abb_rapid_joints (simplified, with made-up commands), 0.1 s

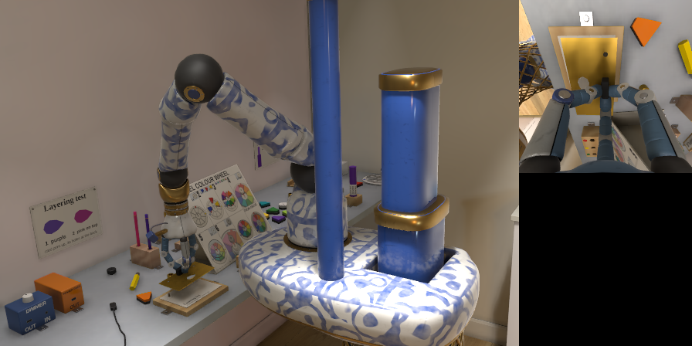R joints -68 45 -54 129 62 40 -2, 387 127 75, 0 -1 -100, 86 -51 0, 6, tips 0 -12 144, 9 6 144, -8 5 143. Torso joints 468. Base. Camera -543 996 644, 59 -77 -26, -80 -59 -6
MoveAbsJ [-67.6,44.6,-54.3,128.7,61.7,39.9,-1.8], v10, fine, tool0;
g_MoveTo 5.7;
Set_thumb [0.0,-12.0,144.2];
Set_index [9.3,5.9,143.8];
Set_middle [-8.1,4.9,143.2];
Set_torso [467.6];
Set_base [0.0,0.0,0.0];

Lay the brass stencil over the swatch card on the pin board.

MoveAbsJ [-64.2,47.1,-49.6,127.7,66.2,37.5,-4.8], v200, fine, tool0;
g_MoveTo 13.3;
Set_thumb [1.0,9.9,129.4];
Set_index [-13.8,-12.0,123.8];
Set_middle [12.9,-8.1,127.1];
Set_base [0.0,-0.1,0.0];
